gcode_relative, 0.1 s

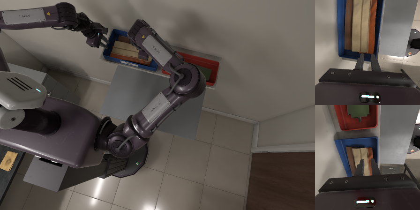R 547 -152 1234, 22 7 -97, -97 0 -23, 20. L 545 84 1234, 22 -20 -95, -97 0 -23, 20. Base. Camera 62 -351 2041, 27 8 -96, 28 -96 0

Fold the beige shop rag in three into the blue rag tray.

T1 G91 G1 X-5.8 Y-0.5 Z9.9
T2 G91 G1 X-5.6 Y0.3 Z10.1 A-0.2 B-0.1 C-0.2 S19.9
